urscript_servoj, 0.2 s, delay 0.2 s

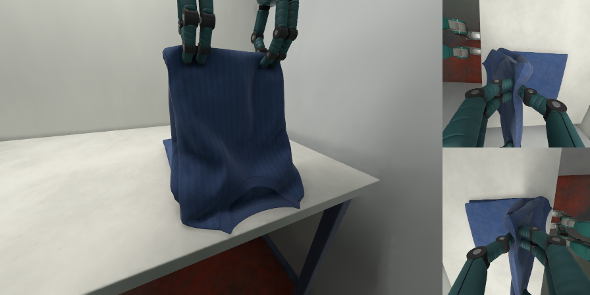R joints 104 76 -67 102 101 -95 -131, 489 -255 1080, 12 0 -99, -99 -4 -12, 2, tips 0 -8 145, 12 10 146, -12 11 146. L joints 130 24 -88 71 -68 84 76, 480 -99 1079, 12 0 -99, 99 4 12, 2, tips 0 8 144, 12 -11 146, -12 -11 146. Torso joints 459. Base. Head -22 24. Camera 192 -35 1039, 85 -34 -41, -38 -93 0
servoj([1.8133, 1.3210, -1.1731, 1.7878, 1.7595, -1.6662, -2.2848]) # right
rq_move(252) # right
set_thumb([0.000, -0.008, 0.145]) # right
set_index([0.012, 0.010, 0.146]) # right
set_middle([-0.012, 0.011, 0.146]) # right
servoj([2.2691, 0.4103, -1.5369, 1.2457, -1.1891, 1.4744, 1.3216]) # left
rq_move(251) # left
set_thumb([0.000, 0.008, 0.144]) # left
set_index([0.012, -0.011, 0.146]) # left
set_middle([-0.012, -0.011, 0.146]) # left
set_torso([0.459])
set_base([0.000, 0.000, 0.0000])
set_head([-0.3851, 0.4186])

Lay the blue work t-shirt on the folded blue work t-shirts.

servoj([1.7873, 1.2648, -1.1903, 1.7057, 1.7176, -1.6449, -2.3270]) # right
rq_move(255) # right
set_thumb([0.000, 0.020, 0.128]) # right
set_index([0.012, -0.011, 0.136]) # right
set_middle([-0.012, -0.012, 0.135]) # right
servoj([2.2251, 0.3823, -1.5518, 1.1634, -1.2097, 1.4572, 1.2576]) # left
rq_move(255) # left
set_thumb([0.000, -0.018, 0.128]) # left
set_index([0.012, 0.009, 0.136]) # left
set_middle([-0.012, 0.011, 0.135]) # left
set_head([-0.3838, 0.4192])
